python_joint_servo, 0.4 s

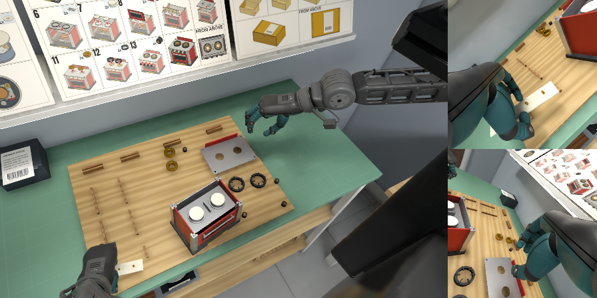R joints 88 77 -106 126 76 -23 2, 471 -190 216, 18 20 -96, 62 74 27, 30, tips 15 24 124, 24 69 125, 6 69 125, -10 40 66. L joints -14 82 -28 134 14 -37 58, 376 278 83, 10 -1 -100, -94 34 -10, 13, tips 17 -25 107, 18 -61 108, 6 -45 65, -10 -42 57. Torso joints 539. Base. Camera 113 222 798, 48 -39 -79, -55 -83 9
right.servo_j([1.532, 1.338, -1.850, 2.191, 1.334, -0.405, 0.038])
right.gripper.move(0.030)
right.move_thumb(0.015, 0.024, 0.124)
right.move_index(0.024, 0.069, 0.125)
right.move_middle(0.006, 0.069, 0.125)
right.move_ring(-0.010, 0.040, 0.066)
left.servo_j([-0.243, 1.433, -0.487, 2.339, 0.243, -0.643, 1.009])
left.gripper.move(0.013)
left.move_thumb(0.017, -0.025, 0.107)
left.move_index(0.018, -0.061, 0.108)
left.move_middle(0.006, -0.045, 0.065)
left.move_ring(-0.010, -0.042, 0.057)
torso.move(0.539)
base.move(0.000, 0.000, 0.000)

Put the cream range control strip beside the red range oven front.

right.servo_j([1.532, 1.338, -1.850, 2.191, 1.334, -0.406, 0.037])
right.move_middle(0.006, 0.070, 0.125)
right.move_ring(-0.010, 0.040, 0.065)
left.servo_j([-0.326, 1.173, -0.467, 2.424, -0.256, -0.775, 1.149])
left.gripper.move(0.009)
left.move_thumb(0.017, -0.026, 0.106)
left.move_index(0.018, -0.057, 0.106)
left.move_ring(-0.010, -0.041, 0.058)
